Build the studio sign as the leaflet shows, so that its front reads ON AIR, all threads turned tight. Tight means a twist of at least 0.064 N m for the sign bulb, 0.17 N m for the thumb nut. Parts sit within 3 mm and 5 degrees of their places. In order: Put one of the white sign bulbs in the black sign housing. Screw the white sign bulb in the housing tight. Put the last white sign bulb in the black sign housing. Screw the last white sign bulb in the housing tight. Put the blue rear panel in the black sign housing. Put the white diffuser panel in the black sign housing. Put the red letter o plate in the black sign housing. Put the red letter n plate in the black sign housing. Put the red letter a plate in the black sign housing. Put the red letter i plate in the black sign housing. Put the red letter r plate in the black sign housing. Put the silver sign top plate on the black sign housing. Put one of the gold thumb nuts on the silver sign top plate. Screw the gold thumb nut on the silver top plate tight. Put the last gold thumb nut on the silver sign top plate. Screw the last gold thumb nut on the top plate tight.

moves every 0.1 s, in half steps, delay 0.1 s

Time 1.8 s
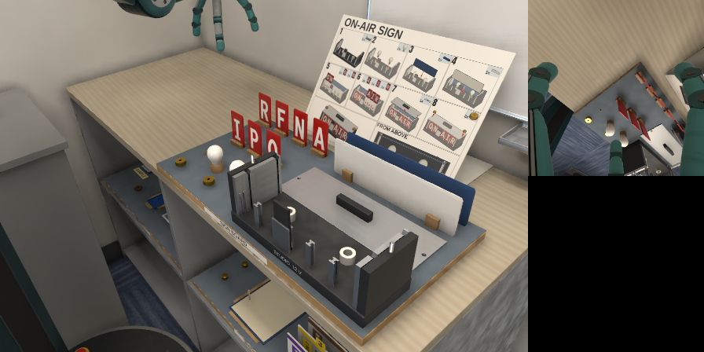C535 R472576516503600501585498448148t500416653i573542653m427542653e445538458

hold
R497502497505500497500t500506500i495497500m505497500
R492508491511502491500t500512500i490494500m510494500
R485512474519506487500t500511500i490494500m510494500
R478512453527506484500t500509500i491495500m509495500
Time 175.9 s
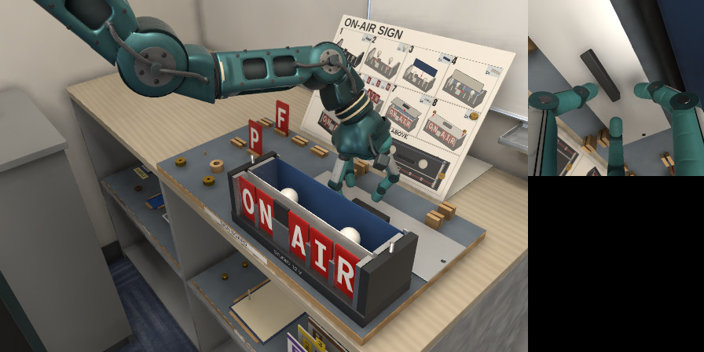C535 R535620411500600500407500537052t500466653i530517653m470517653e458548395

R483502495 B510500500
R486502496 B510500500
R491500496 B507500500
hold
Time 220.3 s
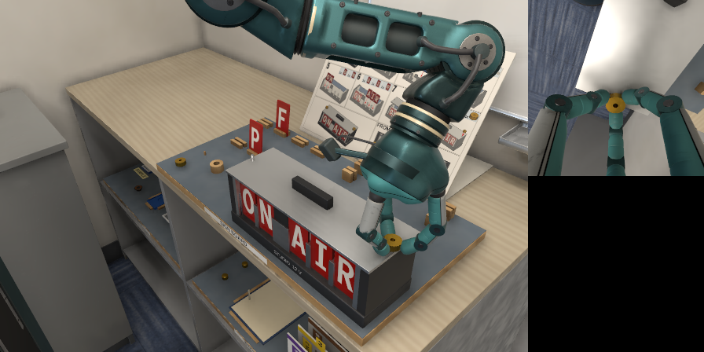C535 R536600357499600500584501554019t500482651i515509651m485509652e490519373

hold
R499498497501498498500t500508497i490494495m510494495
R501498498501492498500t500503499i496498498m504498498
R501498498501470498500t500499500i501500500m499500500
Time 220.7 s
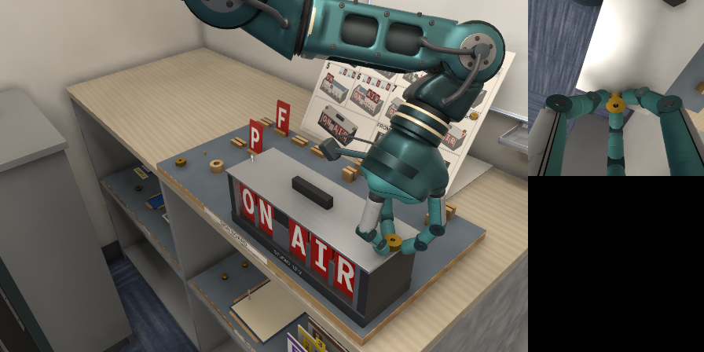C535 R536600357500600499583501556019t500482651i516509652m485509652e489521373

R501500498503444499500t500499500
R500500500503416499500t500498500i501500500m498501500
R500502500500394500500t500498500m498501500
R500502500498386499500i500500499
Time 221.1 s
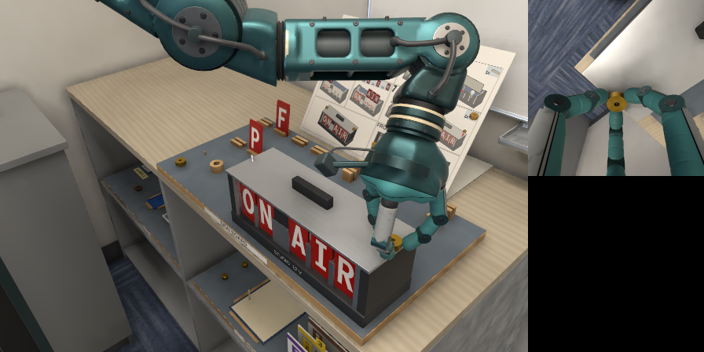C535 R536600356500600501538499592024t500480652i518510652m483510652e478536376

R499500502500384500500t500500499i500500499
R497500501500384500500
R498500499500384500500
R499500497501384498500t500500501i501500500m498501500
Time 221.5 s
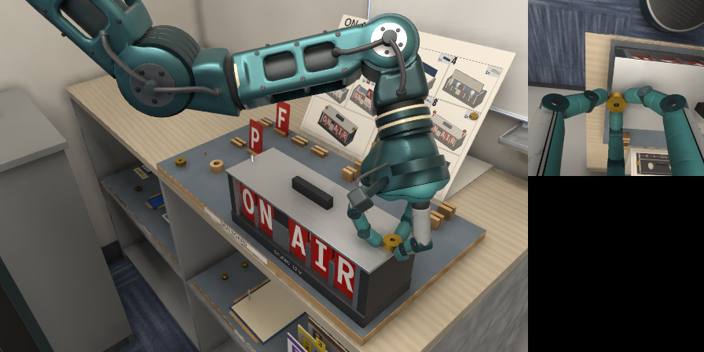C535 R536600356499600500454499589025t500480651i518510651m482510652e463548377

R499500497501386498500t500498501i502501501
R500500500499406497500
R500500500498430499500t500498501
R500500500500462500500m499501500
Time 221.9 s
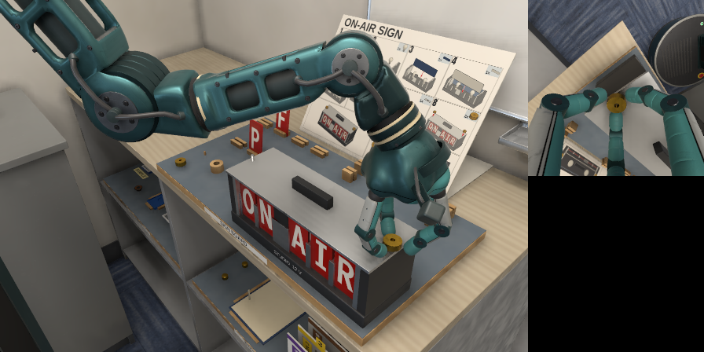C535 R536600356500600500408500538028t500478652i520511652m480511652e456552374

R501500498
R501500498500498500500t500499500
Ri501501500
hold
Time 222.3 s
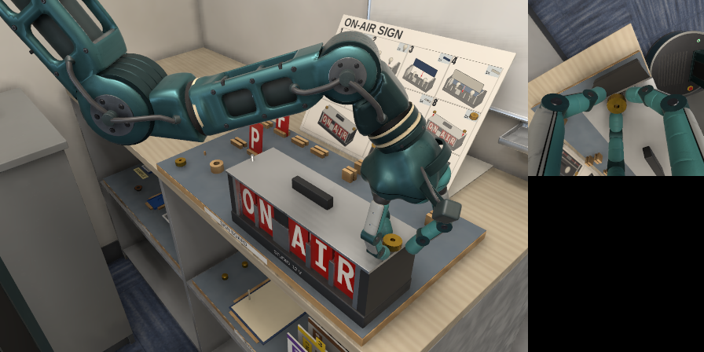C535 R536600356500600500406500533031t500476652i520512652m480512652e455553373

Rt500503500i498499500m502499500
R499500502500502500500t500505500i496498500m503498500
hold
R498500499500504500500t500503500i497498500m504498500
R498500499500510500500t500502499i497498499m503498499
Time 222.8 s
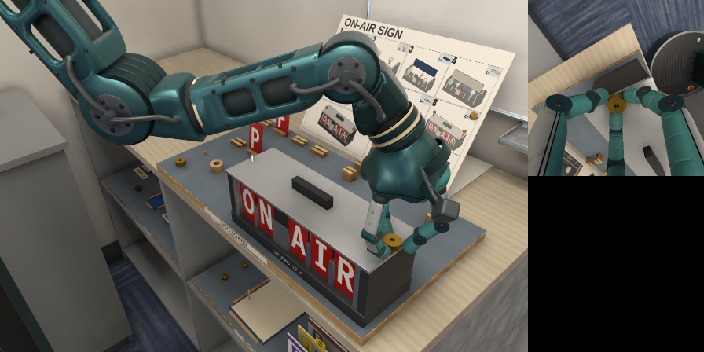C535 R536600356500600500406500535023t500481652i517510652m482510652e455553373

R500500500500530500500t500505497i493496496m508496496
R500502500500554500500t500507497i491495495m510494495
R500500500502584501500m509495496
R500500500501604503500t500507497i491495496m509495496
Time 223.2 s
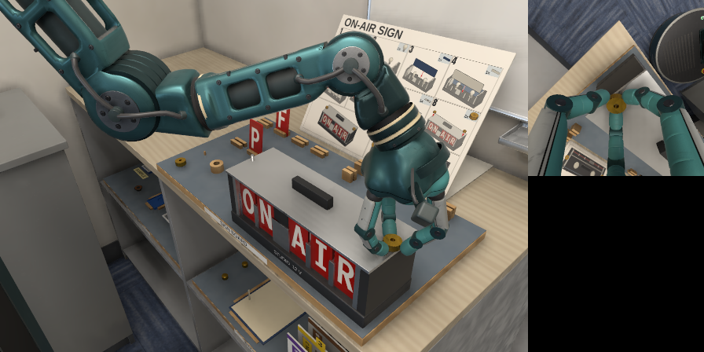C535 R536600356500600501426500568020t500482652i515509651m484509652e458551375

R500500500499614502500i491494495m510494495
R502500501498616499500t500509496i489493494m511493494
R502500501498616499500t500510495i487492493m513492493
R502500501500616500500
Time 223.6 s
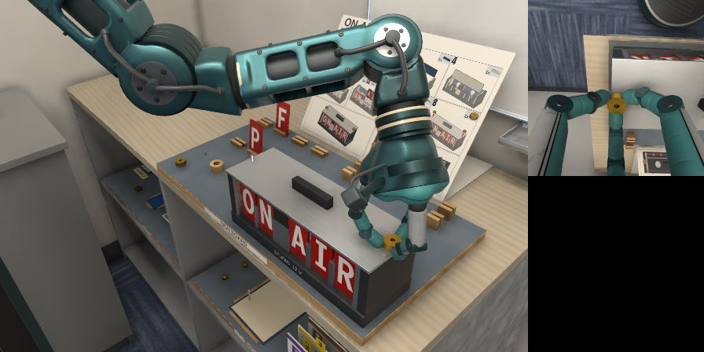C535 R536600356500600500503500600019t500483651i515509651m484509651e471543377

R502500501500616500500t500510495
R502498501500612500500i486492492
R503498499500594500500
R503498499502570501500
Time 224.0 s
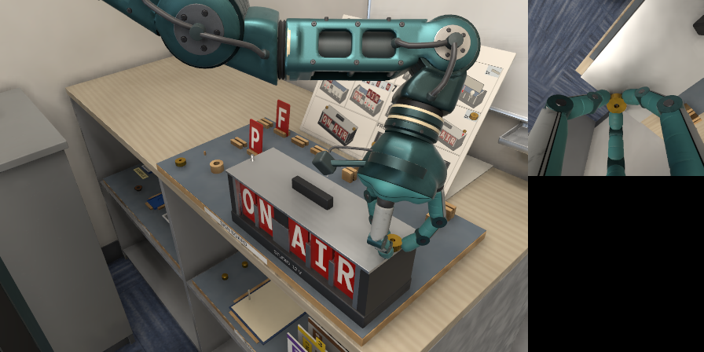C535 R536600356500600499574500568019t500483651i515509651m484509651e485527374

R503498499502538501500
hold
R503498499501502498500
hold
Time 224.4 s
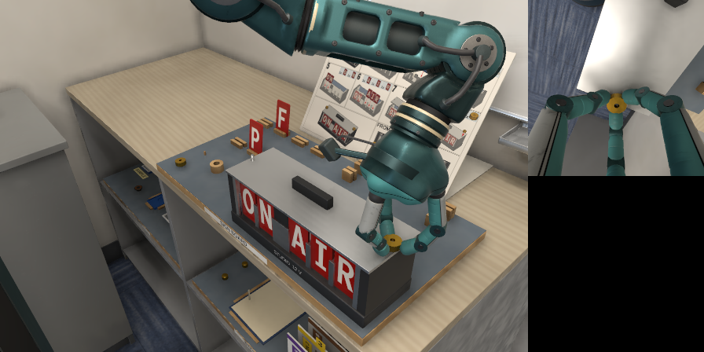C535 R536600356499600499584501554019t500483651i515509651m484509651e490519372

hold
R503498499503498499500t500508496i489493494m510494495
R503498499501492498500t500503499i496498499m503498499
R503498499500472500500t500499500i501500500m499500500
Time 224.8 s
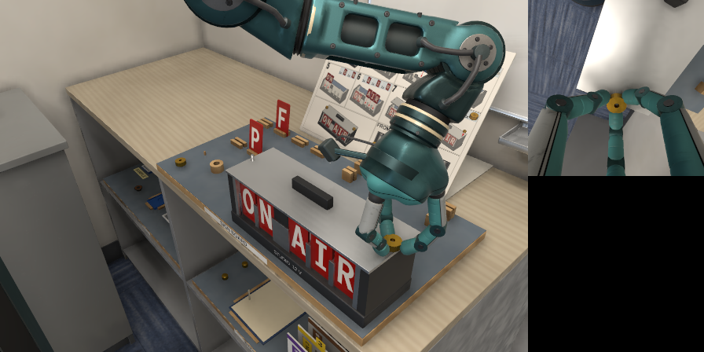C535 R536600356500600500583500556019t500483651i516509652m484509651e489521373

R502500501500446500500t500499500m499501500
R501502503501416498500t500498500i501500499m498501500
R499502502501394498500m498501500
R498500499500384500500t500499499
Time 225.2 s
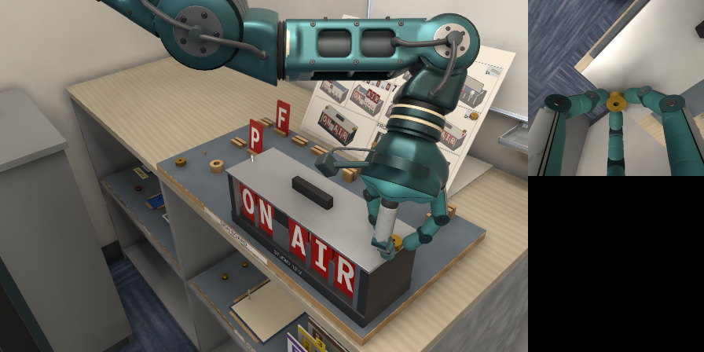C535 R537600356500600501548499588024t500480652i518510652m483510651e482531375

R498500499500384500500
R498500499498384499500
R498500499498384499500
R498500499500384500500
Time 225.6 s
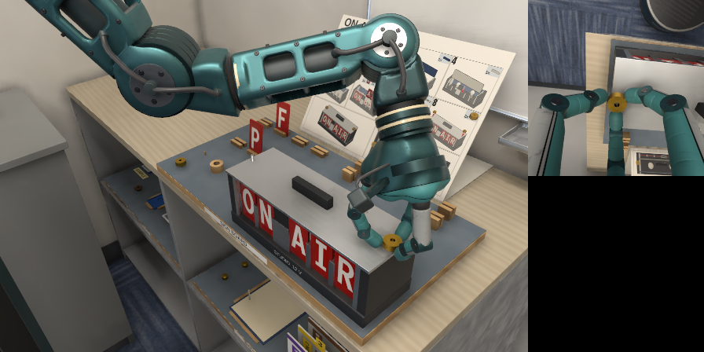C535 R536600356499600500454500589025t500479651i518510651m482510651e463548377

R498500499500386500500t500499501i501501500m499501500
R499500497501406498500t500498502i502501501m498501501
R501500498501430498500t500498501
R500500500500462500500
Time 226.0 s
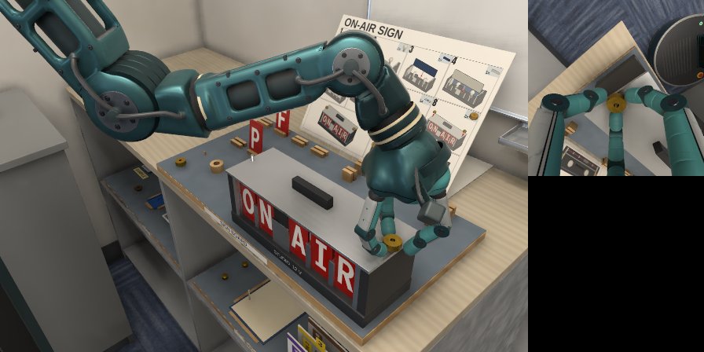C535 R536600356500600500408500539028t500478652i519511652m481511652e456552373

R500500500500486500500t500499500
hold
hold
R498500499500502500500t500502500i498499500m502499500
R498500499500504500500t500504500i496498500m504498500
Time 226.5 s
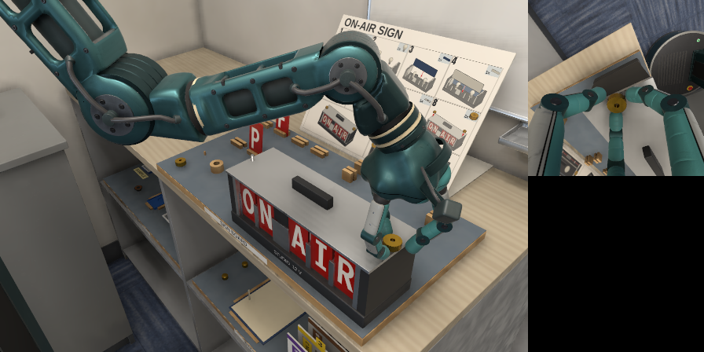C535 R536600356500600500406500533029t500477652i520511652m480511652e455553373

R500500500500506500500t500504500
R500500500500510500500t500501500i499499500m501499500
R500500500500530500500t500504498i494497497m506496497
R500500500500554500500t500507497i490494495m511494495
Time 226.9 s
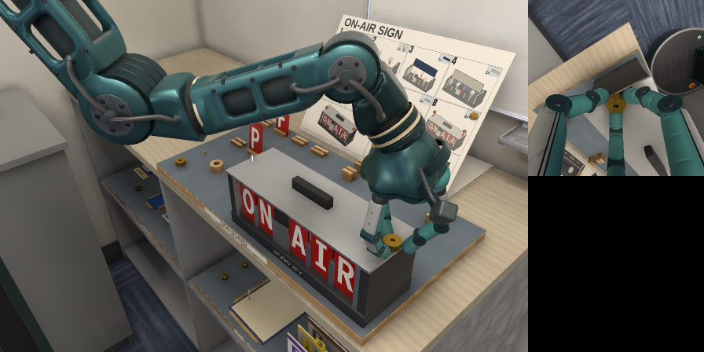C535 R536600356500600500408500540023t500480652i517510652m482510653e456552374

R499500502499582502500t500504498i495497497m507496496
R502500501499604502500t500504498i494497497m508496496
R502500501500614500500t500505497i493496496m509495495
R502500501498616499500t500506497i491495495m511494494
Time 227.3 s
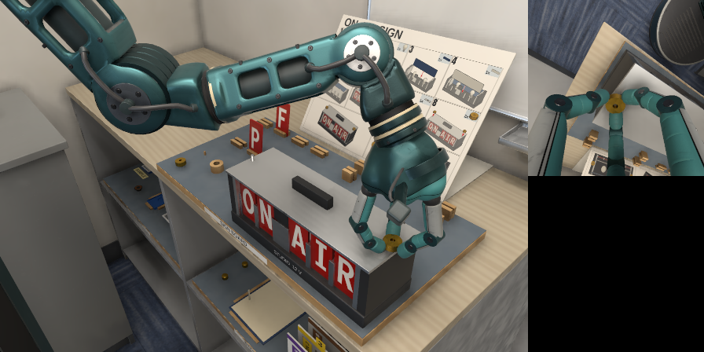C535 R536600356499600501442499581020t500482651i515509651m484509652e461550376

R502500501498616499500t500507497i489494494m512493494
R503498499500616500500t500509497i488493494m514492493
R503498499502616501500t500509496i487493493m514492492
R503498499501612503500
